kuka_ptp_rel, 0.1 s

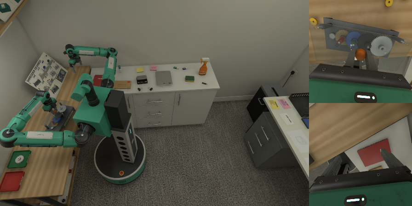R joints 114 79 -90 111 -77 111 -141, 457 -463 214, 1 0 -100, -8 -100 0, 110. L joints 117 24 -99 116 113 -82 88, 441 29 163, 1 0 -100, 0 -100 0, 27. Torso joints 518. Base. Camera -552 720 1406, 13 -60 -79, -98 -20 0

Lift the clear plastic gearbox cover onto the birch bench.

L: PTP_REL {A1 0.16, A2 0.00, A3 0.23, A4 -0.16, A5 0.27, A6 -0.27, A7 -0.09}
L: GRIP(0.1)
